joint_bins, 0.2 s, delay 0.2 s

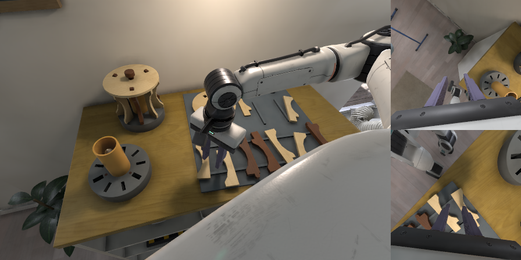R joints 82 61 -97 128 79 -82 -40, 343 -232 61, 0 0 -100, 95 32 0, 37. L joints 106 50 -92 87 100 -101 -112, 500 299 249, 0 0 -100, 50 -87 0, 50. Torso joints 375. Base. Head -32 50. Camera 135 -41 530, 54 -34 -77, -53 -85 0

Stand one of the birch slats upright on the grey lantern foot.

129 125 126 124 129 129 98 74 128 128 128 128 128 128 128 101 128 128 128 128 128 128
